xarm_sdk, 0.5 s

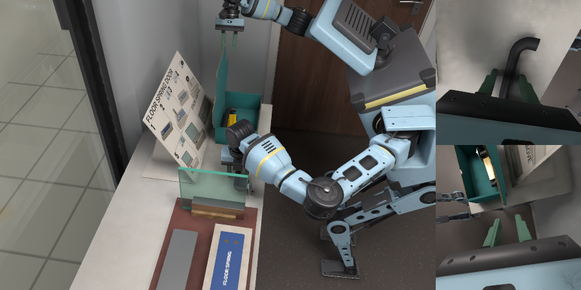R 661 -199 218, 0 38 -93, 100 -1 0, 30. L 555 293 13, 0 -8 -100, -100 -4 0, 46. Base. Camera 492 1152 972, 11 -72 -69, -99 -16 0
right.set_servo_cartesian([661.1, -199.3, 217.7, -179.7, -22.1, 89.4])
right.set_gripper_position(233)
left.set_servo_cartesian([554.8, 293.1, 13.2, 179.7, -4.4, -87.8])
left.set_gripper_position(356)
base.move(0.0, 0.0, 0.0)

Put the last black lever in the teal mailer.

right.set_servo_cartesian([661.1, -199.4, 217.7, -179.7, -22.1, 89.4])
left.set_servo_cartesian([554.9, 293.0, 12.8, 179.9, -4.4, -87.9])
left.set_gripper_position(77)
base.move(0.0, 0.1, 0.0)
